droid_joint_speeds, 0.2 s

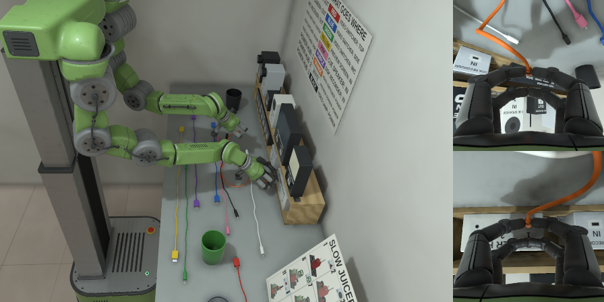R joints -16 -10 57 33 -16 -35 -50, 680 -86 50, 80 0 -60, 0 100 0, 6, tips 18 -11 131, 18 11 131, -18 5 132, -18 -5 132. L joints -25 -18 50 74 -2 -101 -3, 555 133 122, 53 36 -76, -56 83 0, 6, tips 19 11 130, 18 -11 130, -18 -6 129, -18 6 129. Torso joints 809. Base. Camera 320 -1017 1070, 12 73 -68, 99 -8 9

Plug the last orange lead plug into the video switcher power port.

[0.00, 0.05, -0.16, 0.07, -0.26, 0.21, 0.13, 1.00, 0.000, 0.000, 0.000, 0.000, 0.000, 0.000, 0.000, 0.000, 0.000, 0.000, 0.000, 0.000, 0.00, 0.01, 0.00, -0.01, 0.00, 0.00, 0.00, 1.00, 0.000, 0.000, 0.000, 0.000, 0.000, 0.000, 0.000, 0.000, 0.000, 0.000, 0.000, 0.000, 0.000, 0.000, 0.000, 0.00]
